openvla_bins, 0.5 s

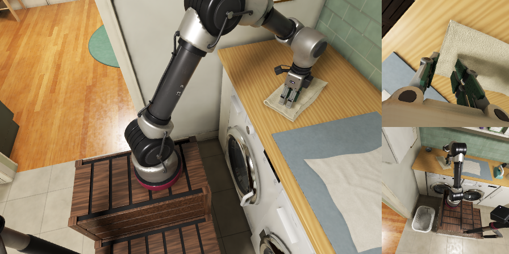R 394 -112 911, 7 61 79, 67 -61 42, 37. Camera 1639, -6 -61 -79

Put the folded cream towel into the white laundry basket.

126 147 161 130 131 133 84
